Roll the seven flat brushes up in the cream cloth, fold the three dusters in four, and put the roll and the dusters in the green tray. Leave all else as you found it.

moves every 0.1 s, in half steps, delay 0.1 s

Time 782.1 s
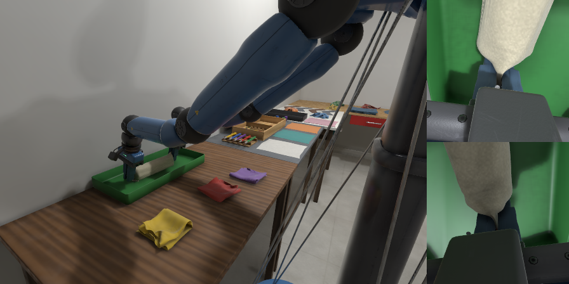C518 R452607499482598512418478553007e535534461 L417607448481598511582522447010e487533389

R484502509502500503500 L484500512
R488504507502500503500 L489502508502500503500
R489500506 L492500506
L497502502
R500500500
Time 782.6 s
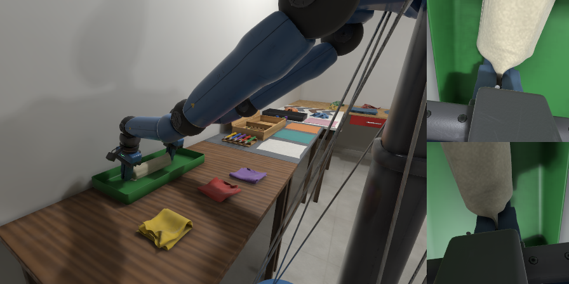C518 R448607501480597513419476553007e531530463 L414607450479597512582524448010e484529392

hold
hold
R498500501501500502500 L498500501501500502500
R497500502 L497500502
R495500504502500503500 L495500504502500503500
R491500504502498506500 L492500506504500505500
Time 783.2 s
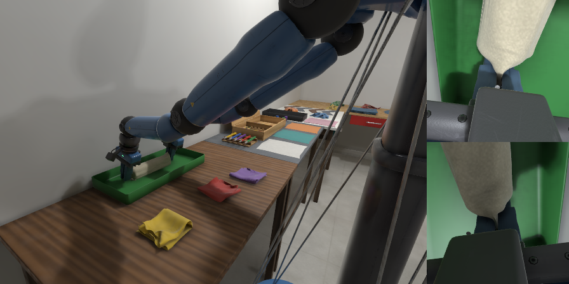C518 R448607502478597514419474553007e531529463 L413607451478597513581526448010e484528392

R489502506502498506500 L490502507504500505500
R490500507502500503500 L488500507504500505500
R489500508502500503500 L489500506502500503500
R488502507504500505500 L490502507502500503500
R489502506504500505500 L490502507504500505500
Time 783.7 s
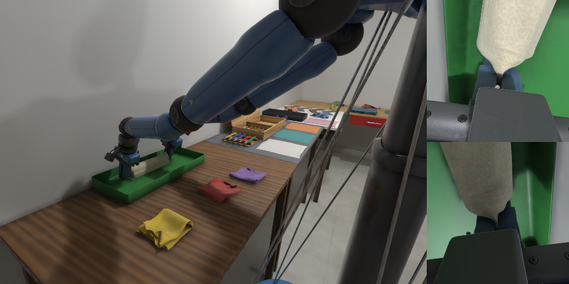C518 R445607503475595516420470551007e530528464 L411607452475596516581529449010e483526393

R492500503502500503500 L492502506
R495500504502500503500 L495500504502500503500
L497500502
hold
hold
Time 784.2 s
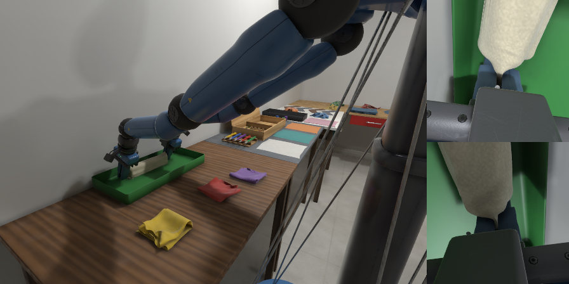C518 R443608504472594518420467551007e530527464 L409608453473595517580532449009e482525393

hold
R498500501
R494500502501500502500 L498500501501500502500
R491500504502500503500 L497500502501500504500
R491500504 L497500502
R492500506501500504500 L497500502502500503500
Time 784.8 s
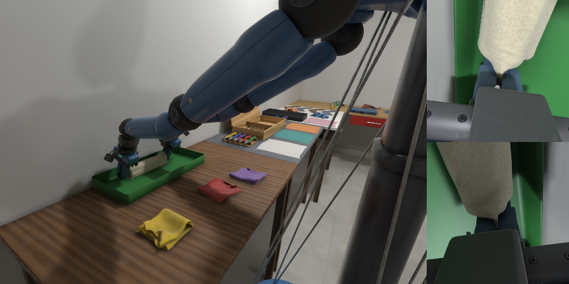C518 R442608505471594518421466551007e529526464 L409608453471594518579534449009e482526393

R492500506 L497500502
R492500503501500502500 L498502501501500502500
hold
R500502500
hold
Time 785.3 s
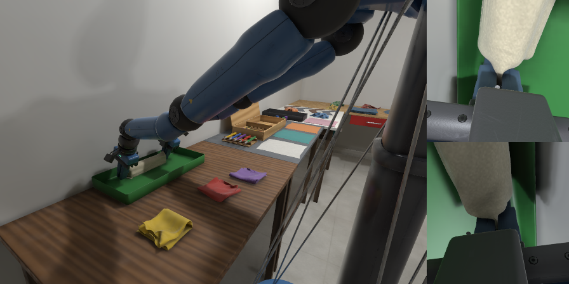C518 R441608506470593519422464551007e526522466 L408608454470593519579536450009e482526393

hold
R502500499500500500505 L502500499500500500495
R503500498501500502511 L503500498500500500509
R505498496 L505498496
R508496494500500500520 L508496497501502502518
R510496493 L509496496
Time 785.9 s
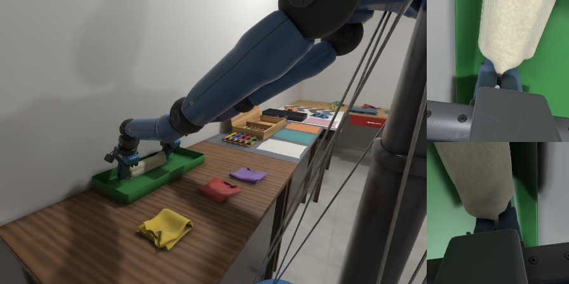C518 R441608506469593519422464550015e529526464 L409608453470593519579535450008e483528392

R508496494500500500509 L508494494500500500515
R508496497 L506496495
R506496498 L503498498
R505498504 L499498496
R506496508 L496496491
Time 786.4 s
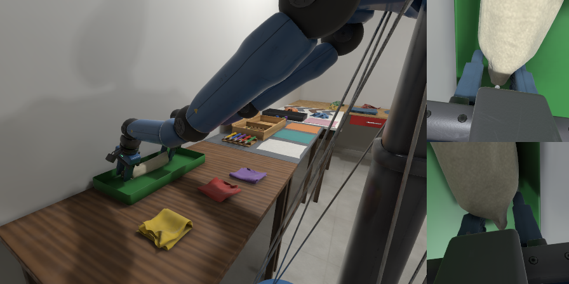C518 R443607504469593519422464551036e533531463 L410607452470593519578536450036e486532389

R509496516 L491496484
R513498520 L487496480
R515498524 L485498476
R515498524 L485498476
R514498522 L487498480
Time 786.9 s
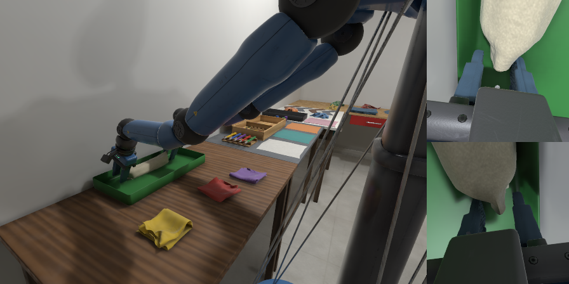C518 R447606509469593519422464551036e535532465 L407606447470593519579536450036e486534386

R512496516 L490496483
R512486509 L495488486
R510476503 L502476489
R513464498 L507462490
R518454497 L510454487
